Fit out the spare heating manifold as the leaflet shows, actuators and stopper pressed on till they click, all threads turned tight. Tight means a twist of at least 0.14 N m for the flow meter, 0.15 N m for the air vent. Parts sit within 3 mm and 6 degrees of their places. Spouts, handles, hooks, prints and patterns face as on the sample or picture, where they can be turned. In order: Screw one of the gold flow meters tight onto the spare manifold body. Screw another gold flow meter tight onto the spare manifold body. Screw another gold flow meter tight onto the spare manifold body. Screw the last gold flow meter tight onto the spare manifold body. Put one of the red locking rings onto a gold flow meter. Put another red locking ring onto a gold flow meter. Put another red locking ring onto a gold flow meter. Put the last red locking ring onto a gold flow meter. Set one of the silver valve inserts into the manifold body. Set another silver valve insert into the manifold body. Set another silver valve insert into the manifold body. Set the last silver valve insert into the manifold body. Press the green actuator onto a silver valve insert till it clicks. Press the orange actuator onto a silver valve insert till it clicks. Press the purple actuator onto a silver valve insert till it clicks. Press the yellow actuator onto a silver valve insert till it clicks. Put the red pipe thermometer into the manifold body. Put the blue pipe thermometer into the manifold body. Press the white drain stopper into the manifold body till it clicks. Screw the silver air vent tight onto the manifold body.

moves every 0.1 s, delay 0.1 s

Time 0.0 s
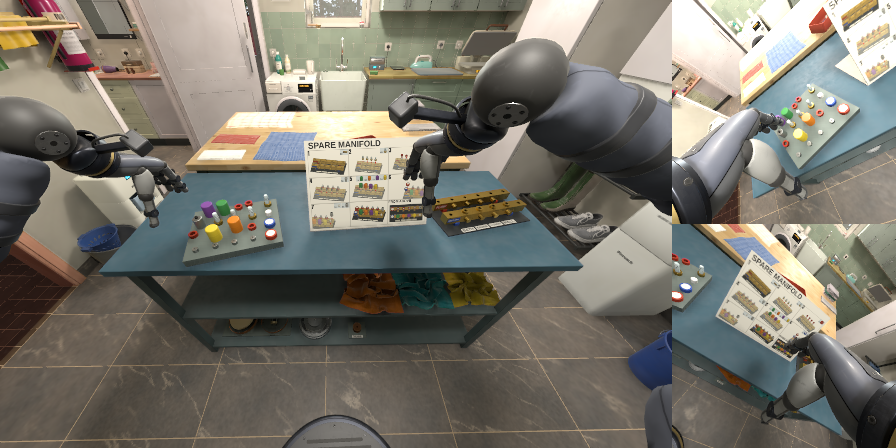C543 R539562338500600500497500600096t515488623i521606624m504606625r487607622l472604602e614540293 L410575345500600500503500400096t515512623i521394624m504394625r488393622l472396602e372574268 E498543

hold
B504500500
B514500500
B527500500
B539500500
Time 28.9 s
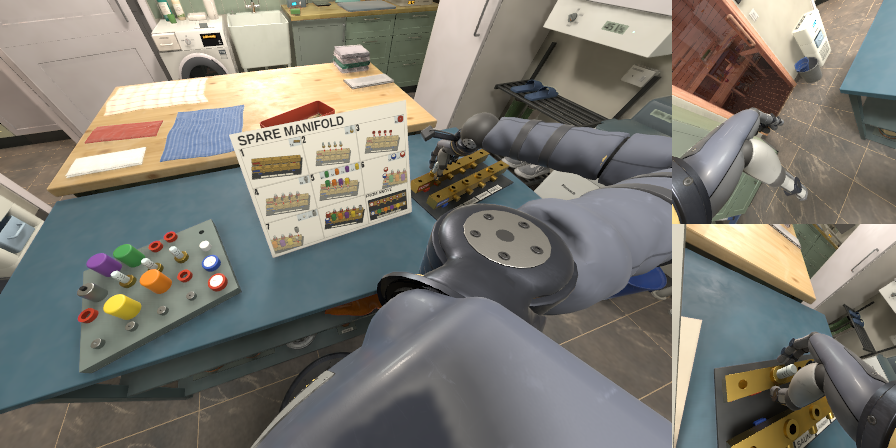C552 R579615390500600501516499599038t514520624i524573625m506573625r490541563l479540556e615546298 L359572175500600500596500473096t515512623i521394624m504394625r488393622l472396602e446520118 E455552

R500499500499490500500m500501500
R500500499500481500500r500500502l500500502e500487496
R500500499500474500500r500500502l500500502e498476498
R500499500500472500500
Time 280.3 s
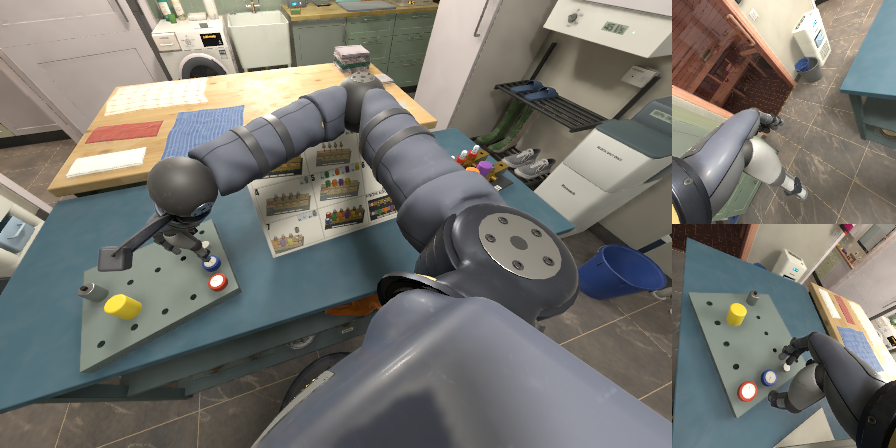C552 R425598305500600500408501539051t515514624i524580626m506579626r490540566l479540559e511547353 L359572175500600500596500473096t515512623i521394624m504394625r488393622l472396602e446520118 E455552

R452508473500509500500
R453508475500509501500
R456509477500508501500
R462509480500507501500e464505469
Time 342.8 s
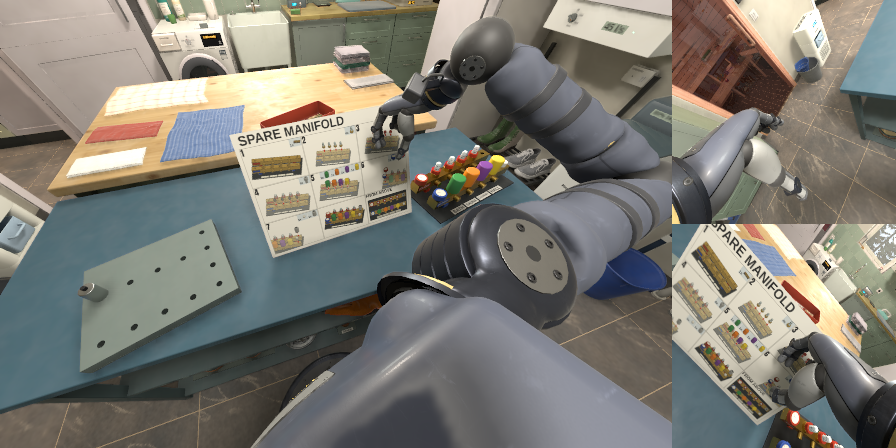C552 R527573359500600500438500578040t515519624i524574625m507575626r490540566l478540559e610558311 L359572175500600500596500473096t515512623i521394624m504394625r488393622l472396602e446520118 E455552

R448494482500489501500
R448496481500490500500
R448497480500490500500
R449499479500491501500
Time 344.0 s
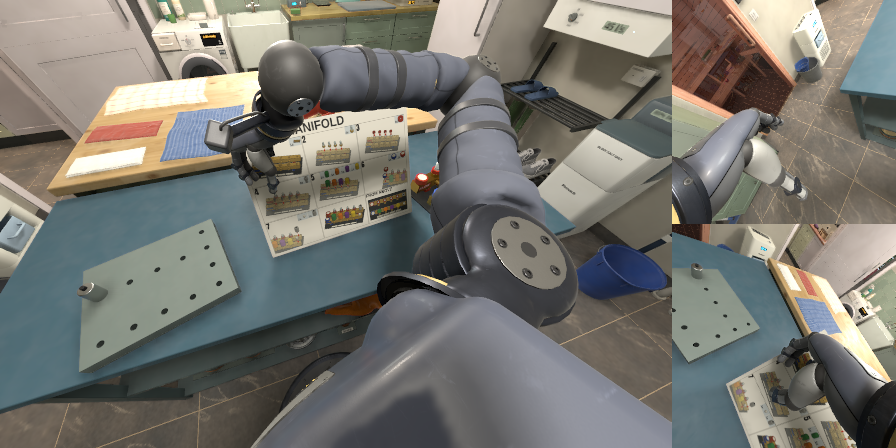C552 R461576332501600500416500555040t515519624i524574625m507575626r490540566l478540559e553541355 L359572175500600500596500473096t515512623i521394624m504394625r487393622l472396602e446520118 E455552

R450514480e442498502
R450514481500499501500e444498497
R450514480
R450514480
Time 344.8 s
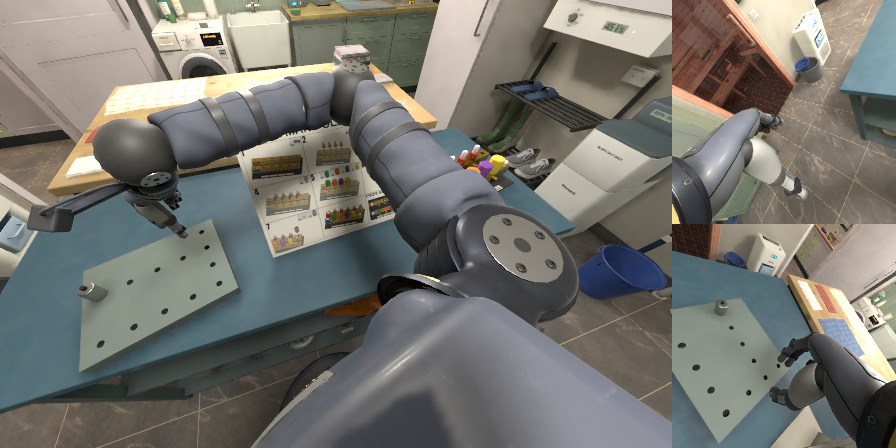C552 R418588314501600500415500553040t515519624i524574625m507575626r490540566l478540559e504543349 L359572175500600500596500473096t515512623i521394624m504394625r487393622l472396602e446520118 E455552

R450515481500499501500e457508474
R451515481e460509472
R451515481e462510469
R453515482e463511466
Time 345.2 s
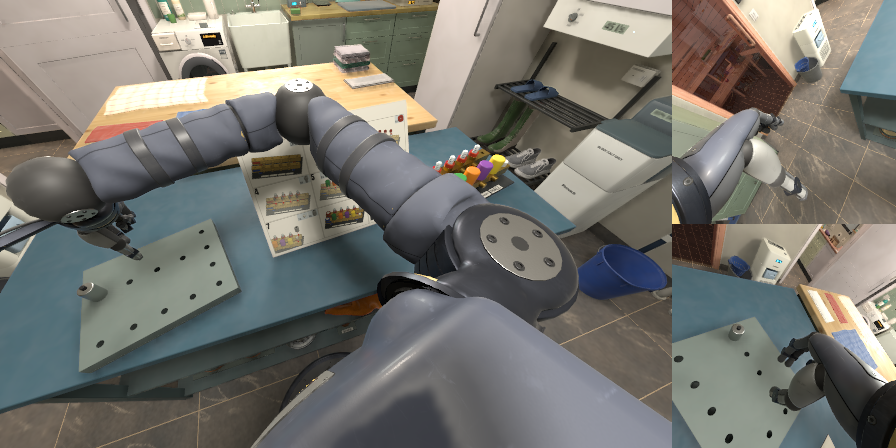C552 R398594306500600500415500553040t515519624i524574625m507575626r490540566l478540559e484546338 L359572175500600500596500473096t515512623i521394624m504394625r488393622l472396602e446520118 E455552

R456515484e468511466
R461514486e473509467
R467514488
R474512491
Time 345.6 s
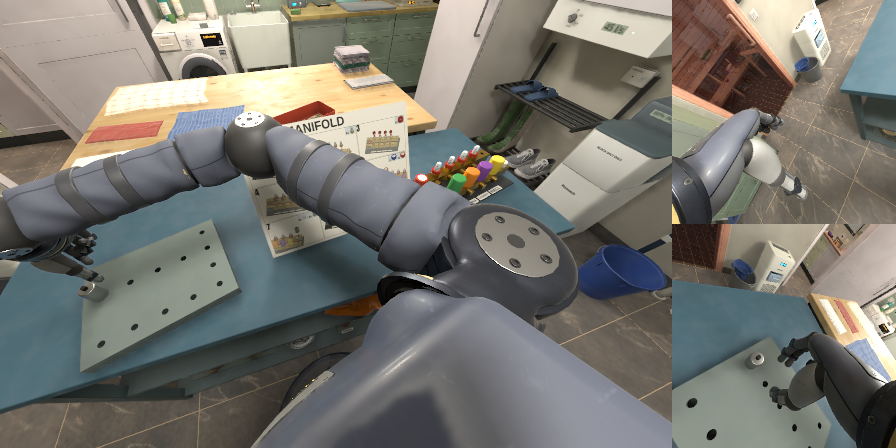C552 R379601298501600500415500553040t515519624i524574625m507575626r490540566l478540559e470551323 L359572175500600500596500473096t515512623i521394624m504394625r488393622l472396602e446520119 E455552

R480512494
R489511498500499500500
R497509500
R500506501
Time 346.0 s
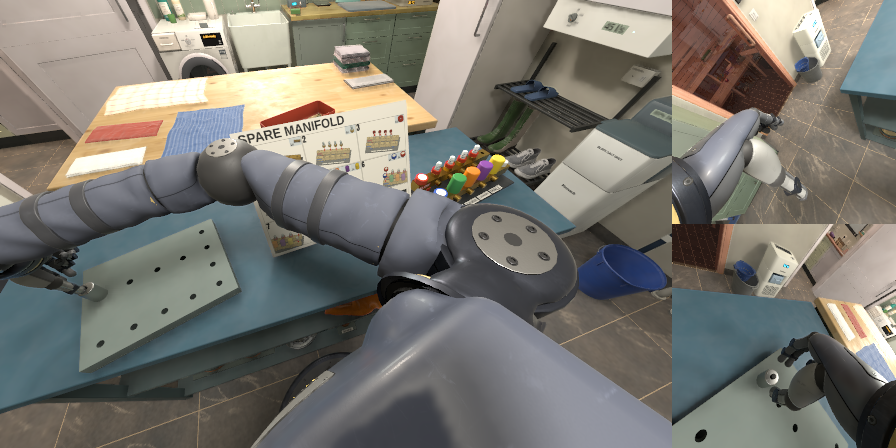C552 R368607294501600500415500552040t515519624i524574625m507575626r490540566l478540559e464554313 L359572175500600500596500473096t515512623i521394624m504394625r487393622l472396602e446520119 E455552

hold
hold
R500505500
R500511500
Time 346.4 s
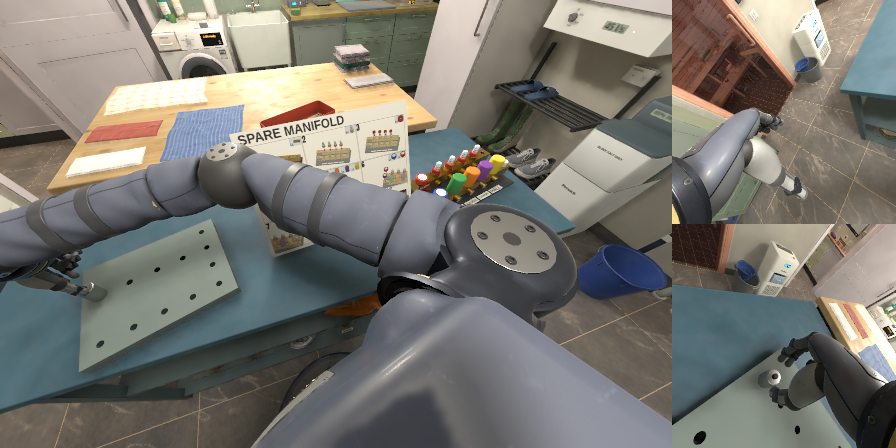C552 R368608294501600500414500552040t515519624i524574625m507575626r490540566l478540559e464555313 L359572175500600500596500473096t515512623i521394624m504394625r487393622l472396602e446520118 E455552

R500516500
R501517501t500505500i500496500m500495500
R501514501i500495500m500494500
R500509501t500505500i500495500m500494500
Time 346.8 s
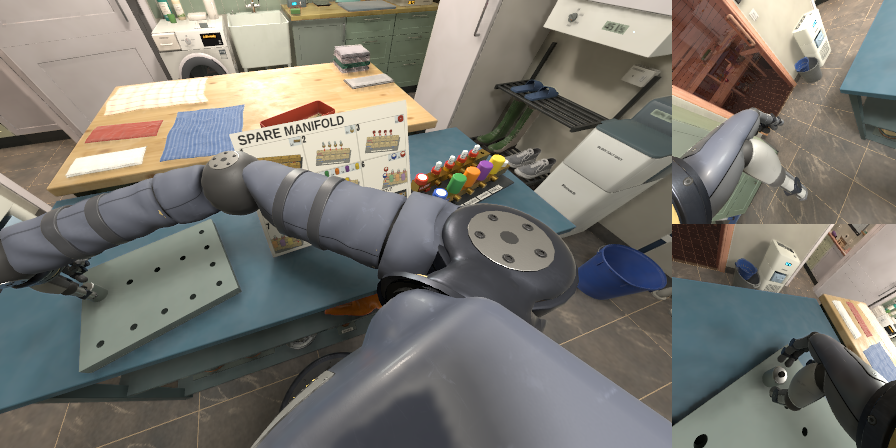C552 R368614294501600500414500552038t515520624i524573625m507573626r490540566l478540559e464558313 L359572175500600500596500473096t515512623i521394624m504394625r487393622l472396602e446520118 E455552

R500505500t500504500i500495500m500494500
R500502500t500504500i500495500m500494500
R500501500t500501500i500495500m500494500
Rt500502499i500499499m500498499
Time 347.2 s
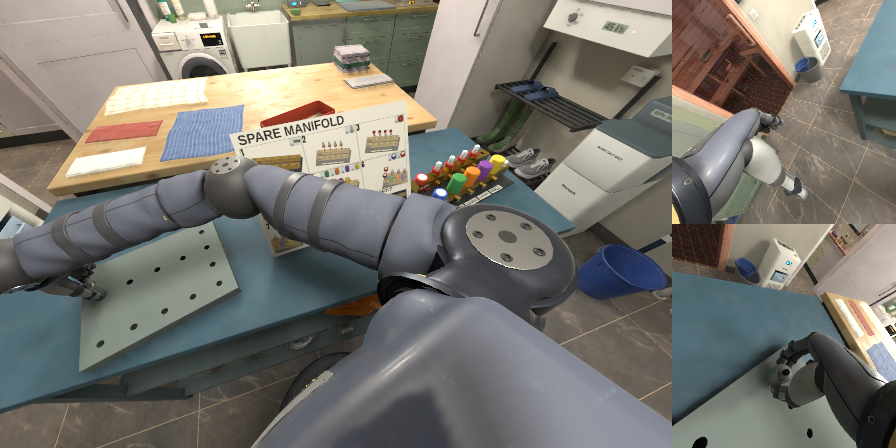C552 R368617294500600500414500552027t515525624i524568625m507567626r490540566l478540559e464560312 L359572175500600500596500473096t515512623i521394624m504394625r488393622l472396602e446520118 E455552

Rt501508498i499498499m499498498r500500499l500500499
Rt501513497i499497499m499497498r500500497l501500497
R500499500i499496499m500495498
R500493500i499495499r500500497l501500497
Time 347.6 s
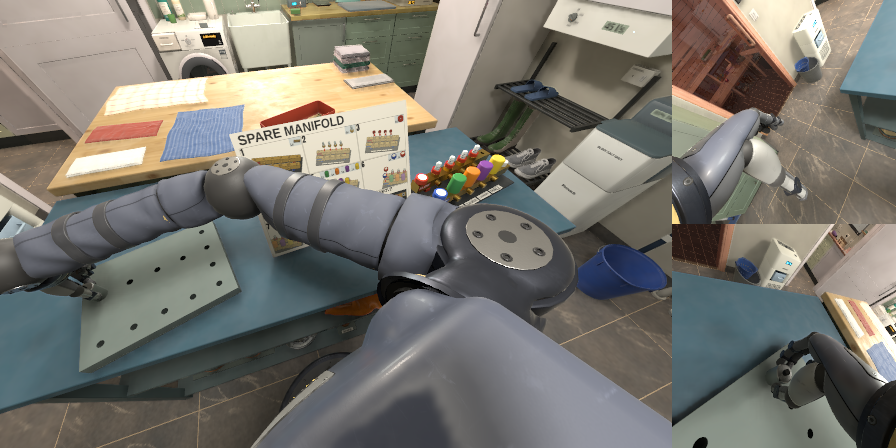C552 R368617294500600500414500552025t515526624i524566625m506565625r490540565l479540558e463560312 L359572175500600500596500473096t515512623i521394624m504394625r488393622l472396602e446520118 E455552

R502486501r500500497
R509479504r500500497l500500498
R518475507i500495499r500500497l500500498
R531474512
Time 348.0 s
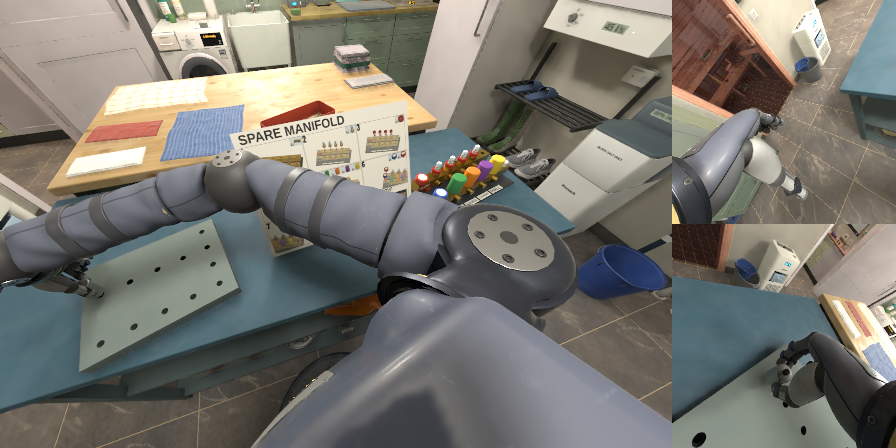C552 R369612295500600500414500552025t515526624i523566625m507565625r490540561l479540555e465558315 L359572175500600500596500473096t515512623i521394624m504394625r487393622l472396602e446520119 E455552

R542476517r500501497l500501498
R548478520
R550480520e538486539
R550481520r499501499l500501499
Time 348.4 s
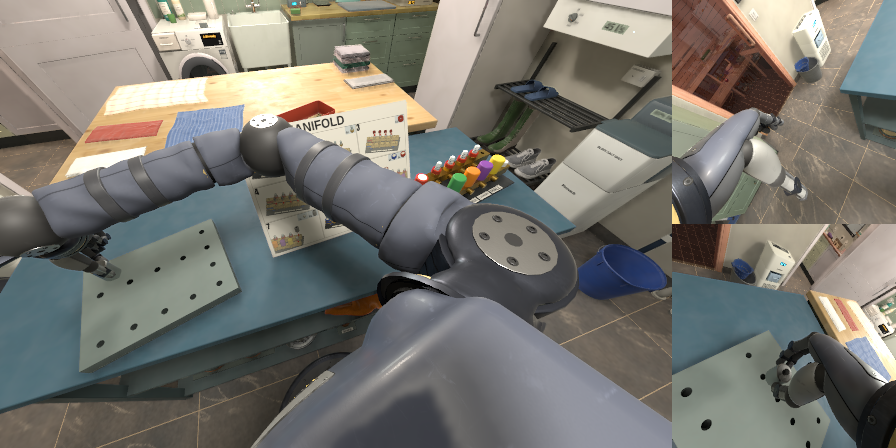C552 R383603300500600501415500552025t515526624i524566625m507565625r491541558l479540553e476553331 L359572175500600500596500473096t515512623i521394624m504394625r488393622l472396602e446520118 E455552

R549481519500499500500
R550482519
R550482520499499499500r500501499l500500499e546489526
R550483520
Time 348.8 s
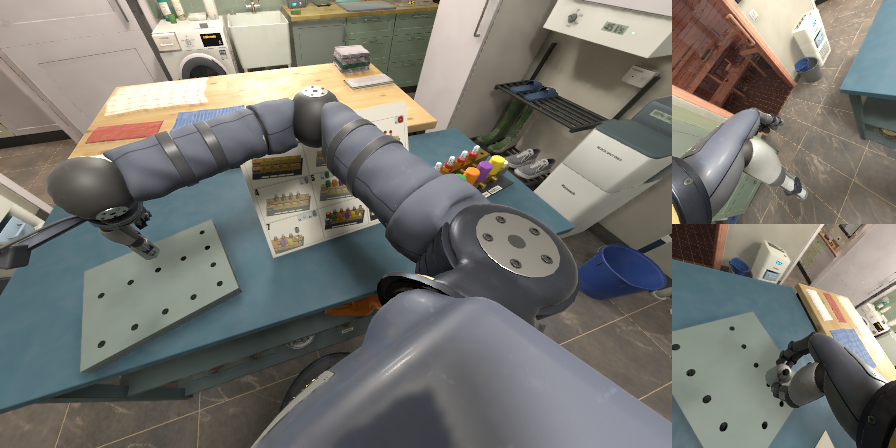C552 R407594310499600501414499551025t515526624i524566625m507565625r490542557l478542552e494549345 L359572175500600500596500473096t515512623i521394624m504394625r488393622l472396602e446520118 E455552

R550483519500498499500
R550482519500497499500
R550483519500496499500
R549483520500493499500e559494509
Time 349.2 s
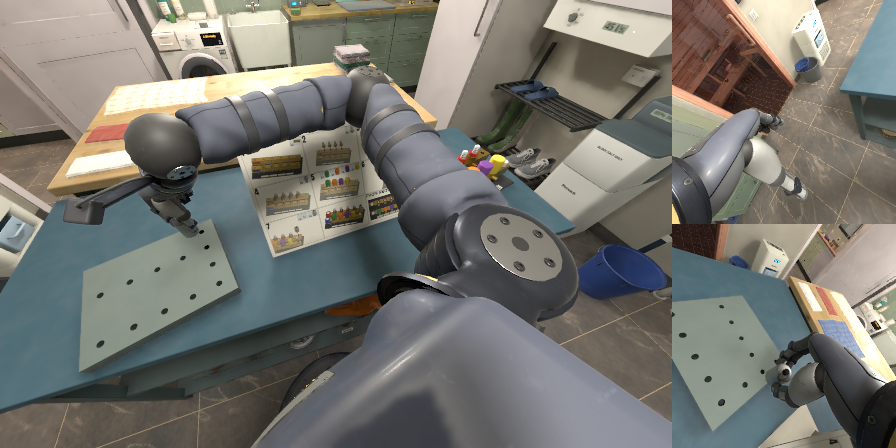C552 R428586318499600500413499549025t515526624i524566625m507565625r490542556l478541551e516545354 L359572175500600500596500473096t515512623i521394624m504394625r487393622l472396602e446520118 E455552

R548483521500489499500e564496505
R548484522500489500500e567501500
R549485523499492500500e566502494
R549486524499495499500
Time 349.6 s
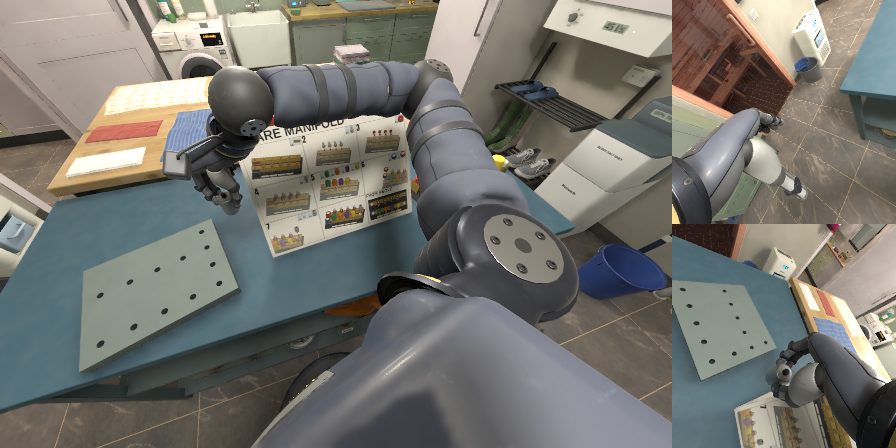C552 R449579327499600501407499537025t515526624i524566625m507565625r490542556l478541551e543544356 L359572175500600500596500473096t515512623i521394624m504394625r488393622l472396602e446520118 E455552

R549487524500497499500
R549489523
R549490523500501500500
R550491522500502500500
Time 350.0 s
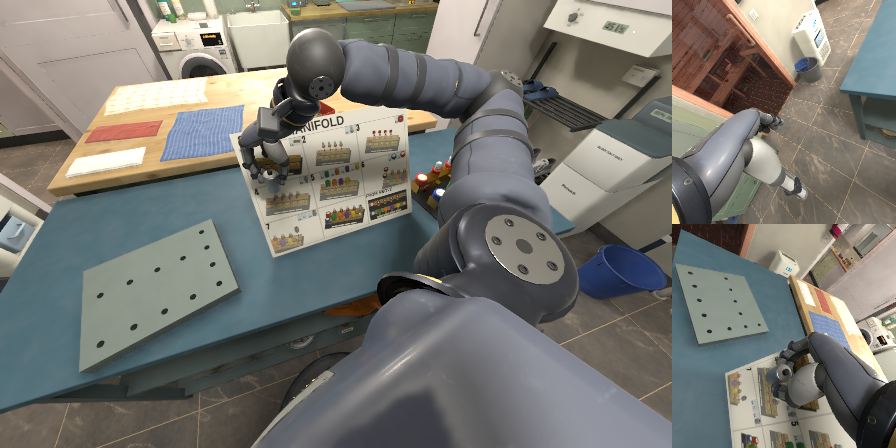C552 R471574337500600500405500532025t515526624i524566625m507565625r490542556l478541551e570546350 L359572175500600500596500473096t515512623i521394624m504394625r488393622l472396602e446520118 E455552

R551493522500503499500
R551494522500505499500
R550495522500507500500
R551497521500508500500
